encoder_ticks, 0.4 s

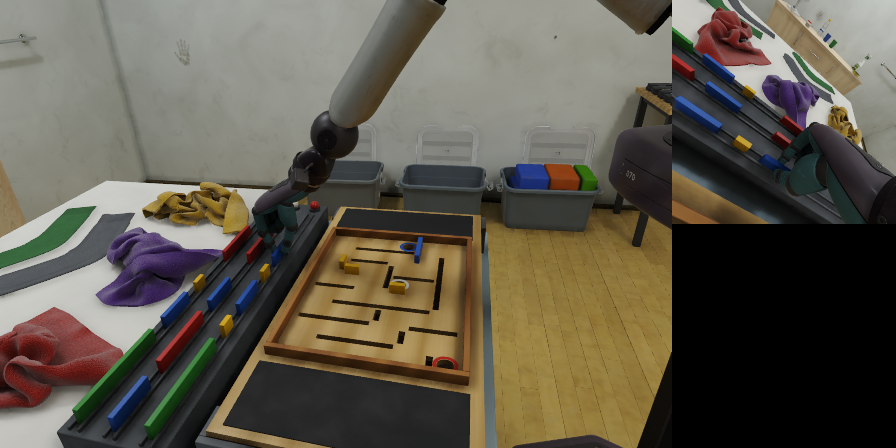R joints 36 62 9 85 -9 -2 -4, 608 -278 73, 0 0 -100, 93 -36 0, 0, tips 15 37 125, 16 56 126, 6 44 68, -10 41 61, -21 40 55. Torso joints 770. Base. Camera 561 451 481, -7 -89 -45, -99 11 -6
2456,2753,2145,3011,1949,2020,2000,0,15,37,125,16,56,126,6,44,68,-10,41,61,-21,40,55,770,0,0,2048

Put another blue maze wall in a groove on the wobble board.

2444,2698,2133,3048,1960,2043,2010,0,16,42,123,17,52,124,6,44,67,-10,41,60,-21,40,55,771,0,0,2048
